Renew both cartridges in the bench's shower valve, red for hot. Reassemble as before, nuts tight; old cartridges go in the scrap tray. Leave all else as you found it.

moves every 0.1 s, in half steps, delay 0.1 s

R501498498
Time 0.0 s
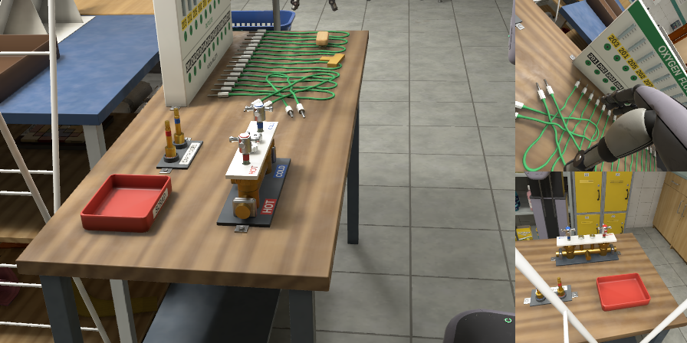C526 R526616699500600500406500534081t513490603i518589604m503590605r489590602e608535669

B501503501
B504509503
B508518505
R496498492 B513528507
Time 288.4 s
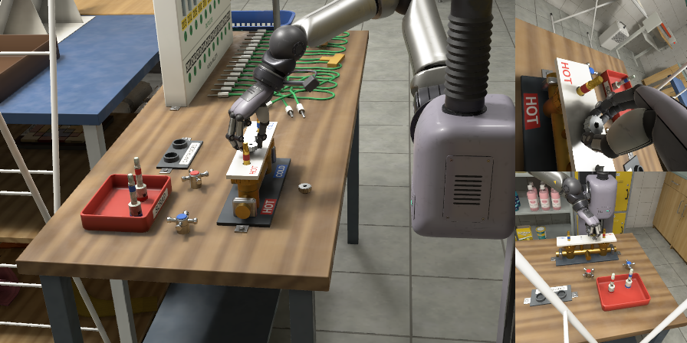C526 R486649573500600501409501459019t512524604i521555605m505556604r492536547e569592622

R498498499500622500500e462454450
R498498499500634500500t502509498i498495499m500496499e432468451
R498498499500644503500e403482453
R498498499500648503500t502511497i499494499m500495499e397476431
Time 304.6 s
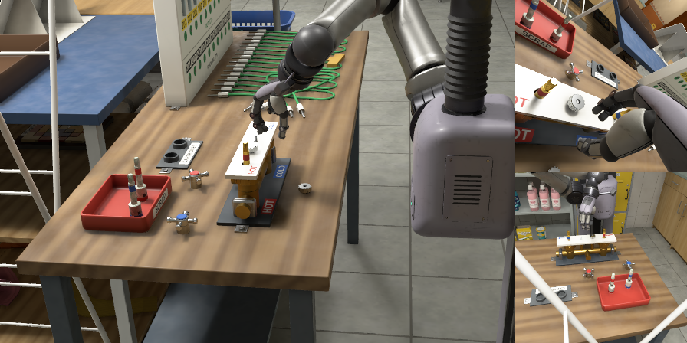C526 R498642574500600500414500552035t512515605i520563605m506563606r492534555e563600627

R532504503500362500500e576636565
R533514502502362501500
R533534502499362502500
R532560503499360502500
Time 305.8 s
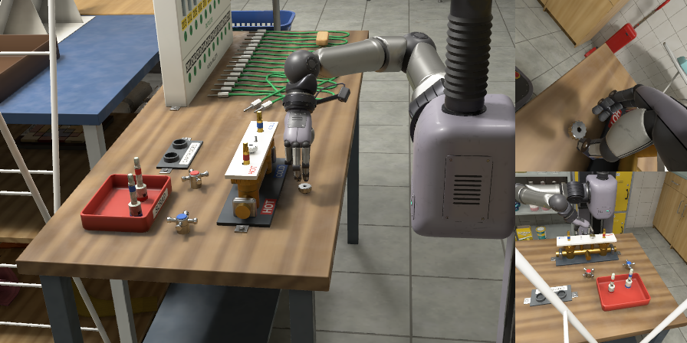C526 R511665576500600500481500402035t512515605i520563605m506563606r492534555e575629637

hold
R501498498500488500500
R500500497500476500500
R501504496500462500500
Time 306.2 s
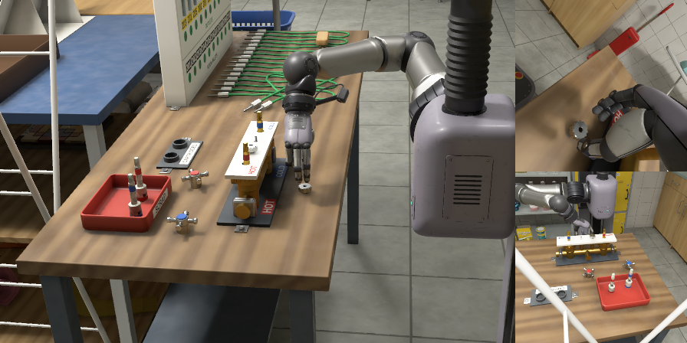C526 R511665576500600500487500401035t512515605i520563605m506563606r492534555e574628637

R499510494500458500500
R501524496500468500500
R500536497500482500500
R501540498
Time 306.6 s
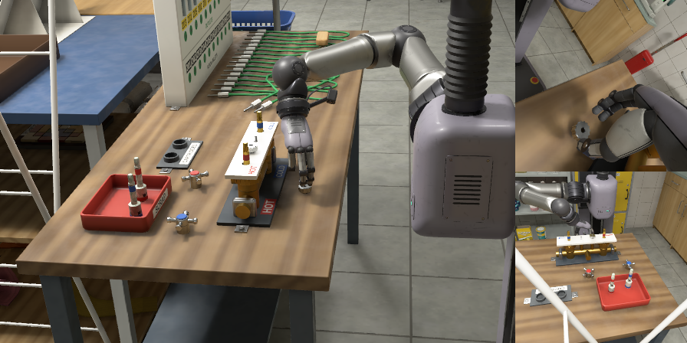C526 R511668575500600500506499400035t512515605i520563605m506563606r492534555e570625637

R501532498t500505500i500496500m499495500
R501520498t500512500i500489500m499488500
Rt500505499i500498500m500497499
Rt500503500i500498500m500497500
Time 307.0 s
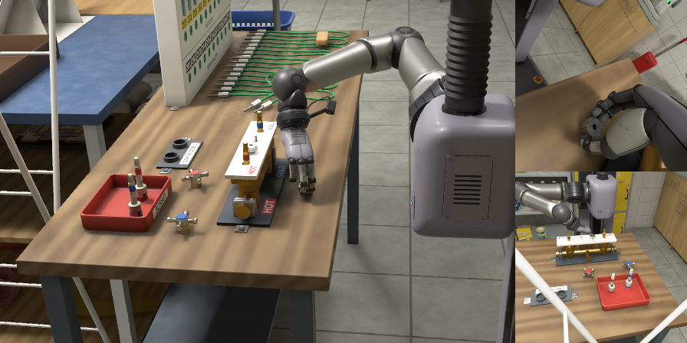C526 R511673575500600500508500400022t512522605i520557606m505557606r492534555e569626637

Rt500502499i500498499m500498499
Rt501508498i499494499m500494499r500500499
Rt501513497i499492499m500492498r500500497
Rt501515496i499493498m500492497
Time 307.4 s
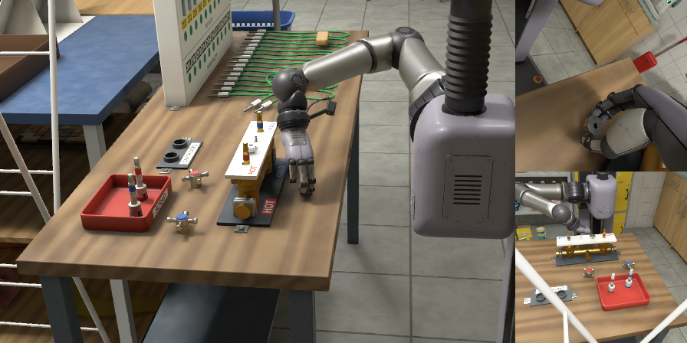C526 R511673575500600500508500400020t513523604i520555605m505556605r492534555e569626637

hold
Rr500500498
Rr500500498
Rr500500498
hold
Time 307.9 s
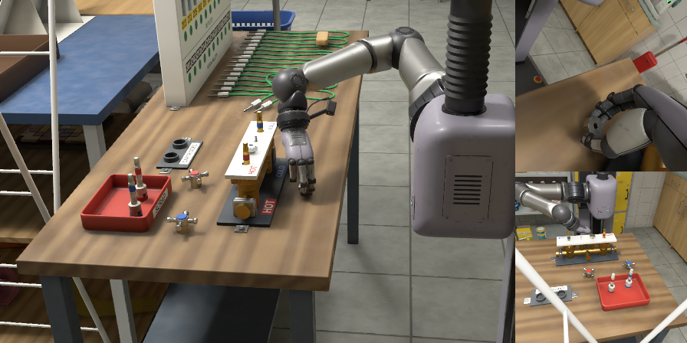C526 R511674575500600500508500400019t512523604i520554605m505555605r492534551e569626637

Rr500500498
R500496497
R500488497
R498474499i499494499r500501498
R500450500
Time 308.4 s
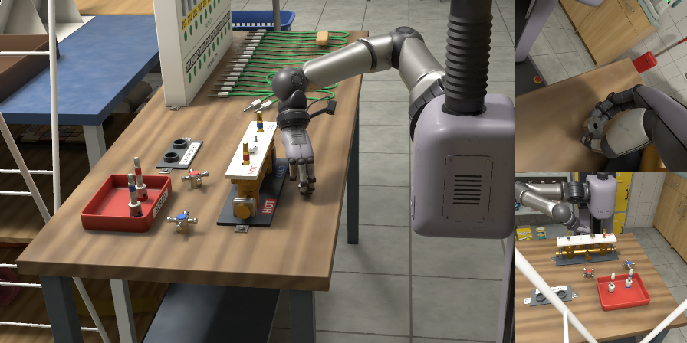C526 R511673575500600500508500400019t512523604i520554605m505555605r492534549e569626637

R498426499500498500500
R492406501500488500500
R481396506501470498500r500501499
R461394516501440498500
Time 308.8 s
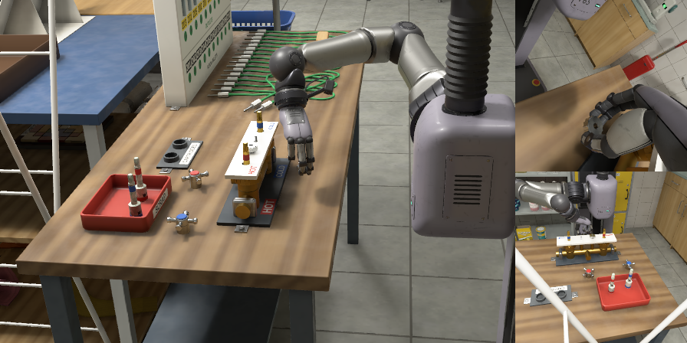C526 R510660575500600500511500401019t512523604i520555605m505555605r492535547e568623636

R442398522500410500500
R426418528500386500500
R420442529500376500500
R424470527500382500500
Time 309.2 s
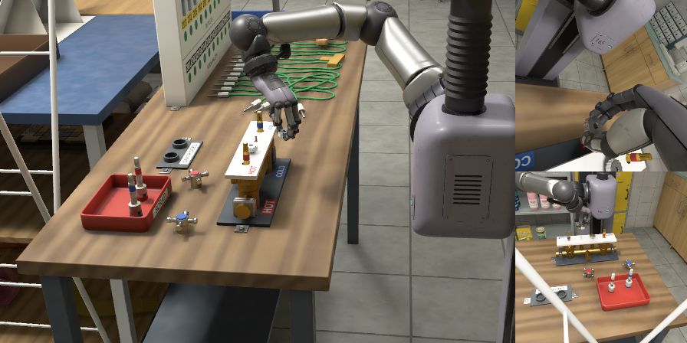C526 R501644580500600500559500420019t512523604i520555605m505555605r492536547e553609629

R434492524500394500500e405464419
R450510518500420500500e438458428
R466520513500446500500e464462444
R483518507502470501500e483476466
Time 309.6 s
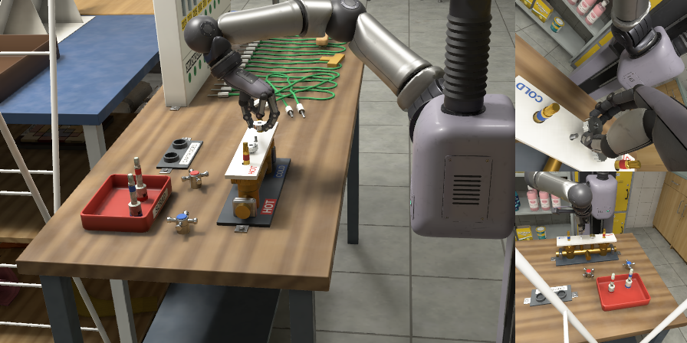C526 R489643584500600499594499466019t512523604i520555605m505555605r492536547e535602615

R494510505
hold
hold
hold
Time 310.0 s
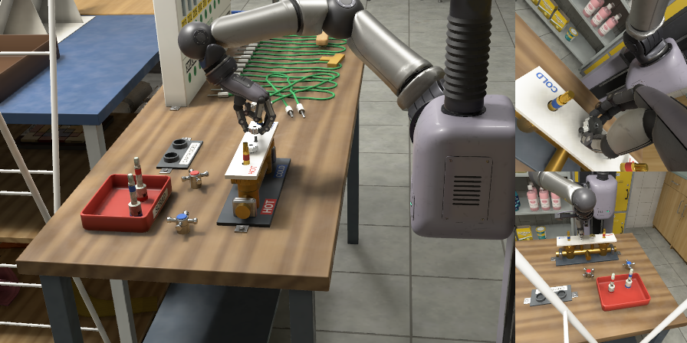C526 R488645585500600500597500475019t512523604i520555605m505555605r492536547e533599611

hold
R500502497
R501504496
R501508496
R502508497
R501510498
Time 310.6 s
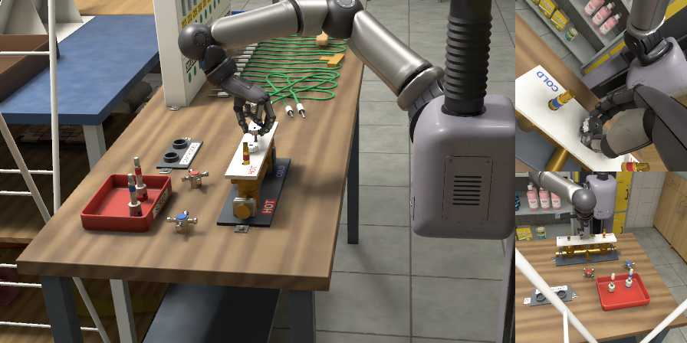C526 R488645585500600500597500475019t512523604i520555605m505555605r492536547e533599611

R501510498
R501510498
R501510498
R501508498
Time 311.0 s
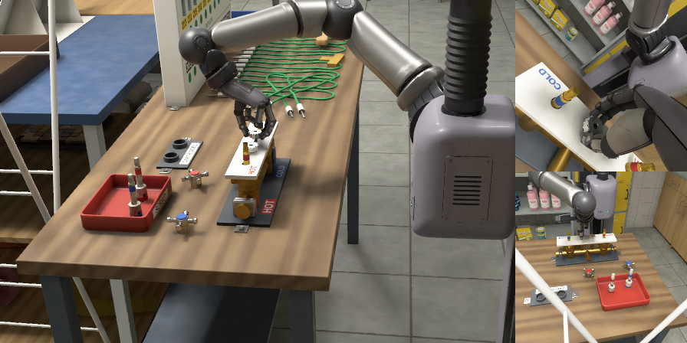C526 R488647585500600500597500475019t512523604i520555605m505555605r492536547e533600611

hold
hold
R500500497500548500500
R500500497500598500500
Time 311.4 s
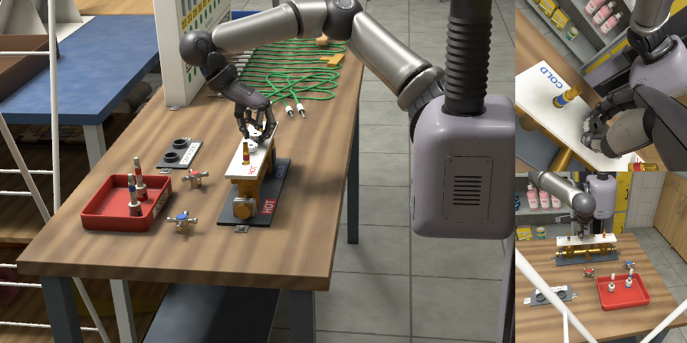C526 R488648585500600500597500475019t512523604i520555605m505555605r492536547e533600612

R501500498500638500500
R501500498500648500500
R501500498500650500500
R501500498500650500500
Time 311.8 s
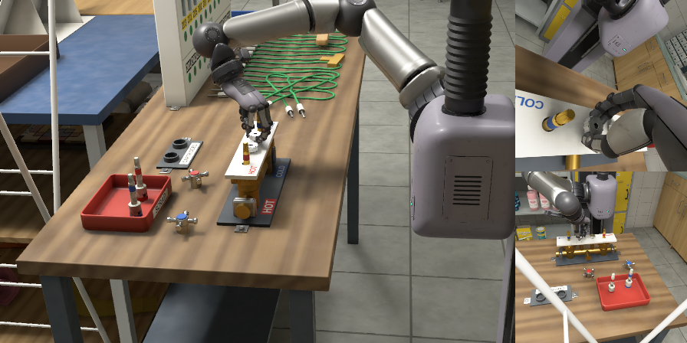C526 R488648585500600501561501421019t512524604i520555605m505555605r492536547e542600619

R501500498498650499500
R500500497498648499500e613520545
R500500497499634502500t504514496i499493498r500501500
R500500497499620502500e582510517
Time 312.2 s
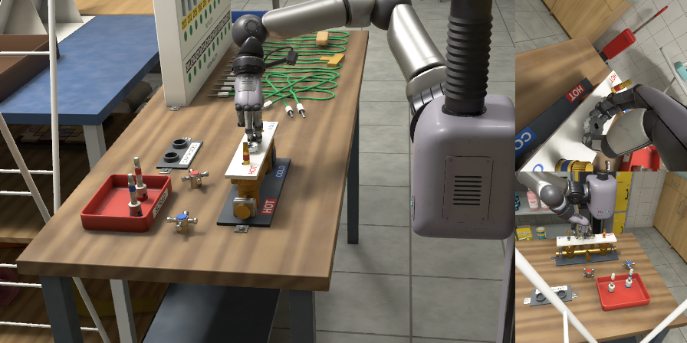C526 R488648585501600501478501403019t511524604i520555605m505555605r492536547e561601627

R500502497500610500500e560520516
R500502497500608500500
R500500497500612500500
R500500497500618500500e504510505
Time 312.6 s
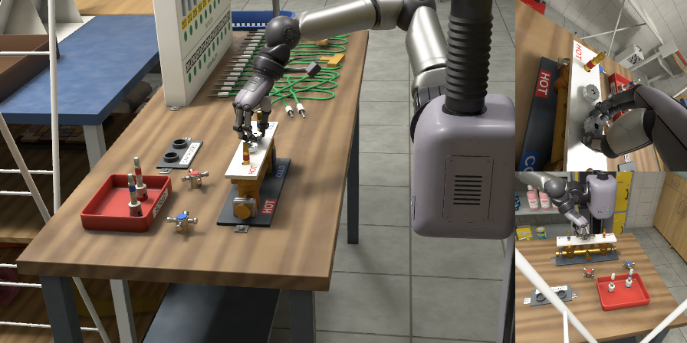C526 R488649585501600500421501439019t512524604i520554605m505555605r492537546e573604630

R500500497500626500500e481494496
R501502498502634501500e452478485
R500500497502642501500e425460471
R500500497502648501500e408432446
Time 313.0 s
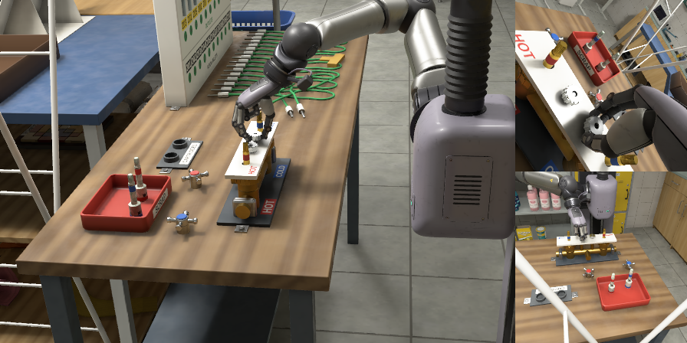C526 R488649585501600500400501506018t512524604i520554605m505556605r492537546e571604630

R500500497502652501500
R500500497503652500500
R500500497503652500500
R500500497503650500500
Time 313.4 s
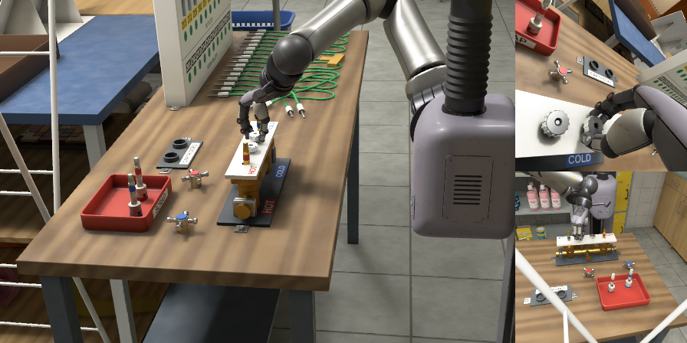C526 R488649585500600499440501580019t512524604i521555605m505555605r492537546e556591619

R500500497503650500500
R501502498501650498500e437462388
R501502498501650498500e453456370
R500500497502630501500t502508498i499496499m500496499e468460371
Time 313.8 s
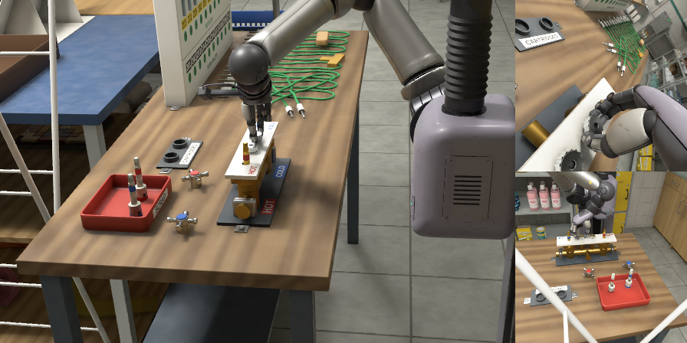C526 R488649585501600500535500594019t513523604i521554605m505555605r492537546e540581595

R500498497502584504500t500502500i500499500m500500501e482474406
R498498499500520503500t499499500i500501500m500502500e503480441
R500500500499448502500t499497500i500502500m500503500
R502500501500394500500t500497500i500504500m500504500e552476517
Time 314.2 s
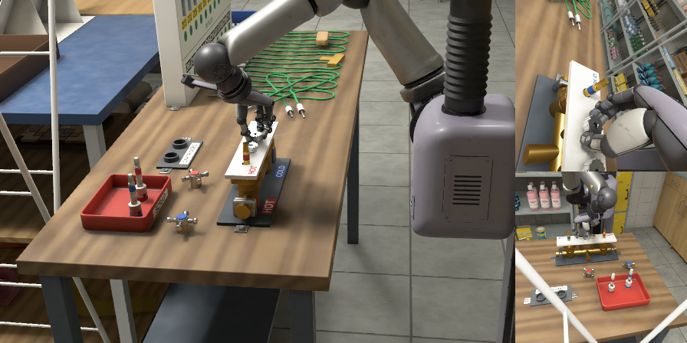C526 R488649585500600500571500570022t513522605i521556606m505557606r492537546e539576582

R503500500500364500500t500496500i500505500m500504500r500499501
R501498498500352500500i499504500r500498505e581486573
R502498497498350499500r500497505e578516618
R498498496500348500500r500498506e568568672
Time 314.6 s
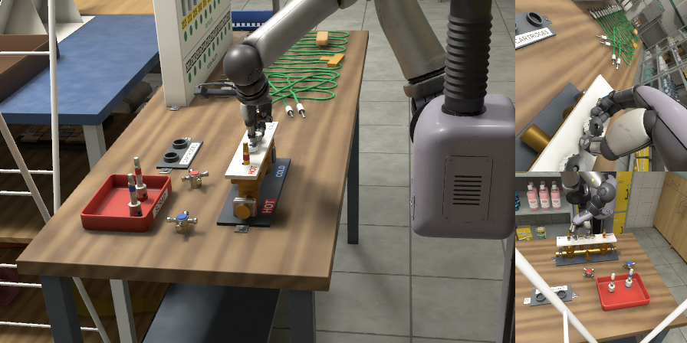C526 R488649585501600500513500599029t513519604i521561606m505559605r492536548e548573588

R497502500497350500500t500499500m501503500r500499504e556626706
R497500500498350503500m500501500r500500503e555670697
R499496502498352503500r500500502e565672656
R499498502500352503500
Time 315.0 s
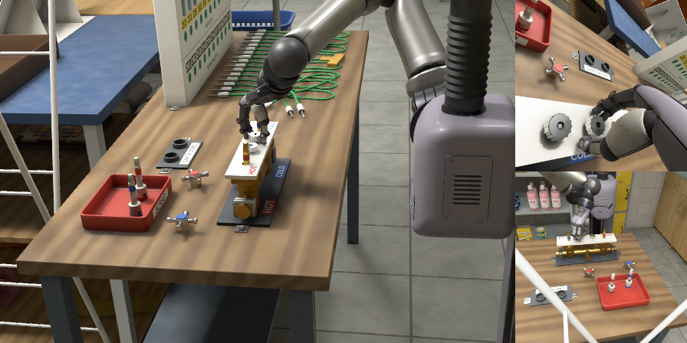C526 R488649584501600499430501572031t512518604i520561605m506561605r492533554e559590618

R500498500502352501500
R501500498502352501500e542610548
R500500500500354500500
R499500502499356502500
